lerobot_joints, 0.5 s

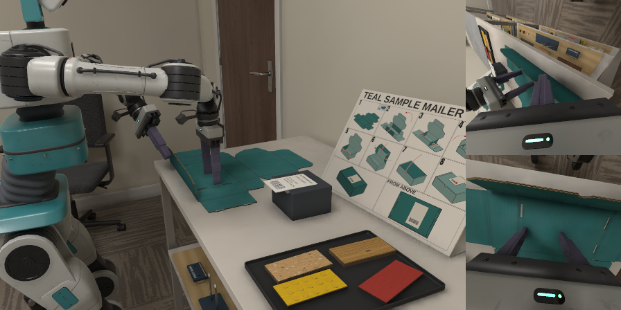R joints 83 19 -101 84 85 -77 67, 481 -62 15, 0 0 -100, 2 100 0, 84. L joints 70 64 -101 131 56 -30 101, 373 78 59, 29 -65 -71, -29 64 -71, 0. Torso joints 361. Base. Camera 146 -1130 462, 34 88 -33, 93 -37 -5
{"right_j1.pos": 82.8, "right_j2.pos": 18.5, "right_j3.pos": -100.5, "right_j4.pos": 83.5, "right_j5.pos": 84.6, "right_j6.pos": -76.5, "right_j7.pos": 67.3, "right_grip.pos": 66, "left_j1.pos": 69.6, "left_j2.pos": 64.0, "left_j3.pos": -100.7, "left_j4.pos": 131.1, "left_j5.pos": 55.7, "left_j6.pos": -30.1, "left_j7.pos": 101.0, "left_grip.pos": 0, "t1.pos": 360.6, "forward.pos": 0.0, "left.pos": 0.0, "turn_left.pos": 0.0}

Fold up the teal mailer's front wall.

{"right_j1.pos": 81.5, "right_j2.pos": 18.3, "right_j3.pos": -101.2, "right_j4.pos": 82.5, "right_j5.pos": 84.1, "right_j6.pos": -75.3, "right_j7.pos": 66.2, "right_grip.pos": 66, "left_j1.pos": 75.1, "left_j2.pos": 58.9, "left_j3.pos": -102.6, "left_j4.pos": 121.2, "left_j5.pos": 68.5, "left_j6.pos": -27.7, "left_j7.pos": 91.4, "left_grip.pos": 0, "t1.pos": 360.2, "forward.pos": 0.1, "left.pos": 0.0, "turn_left.pos": 0.0}
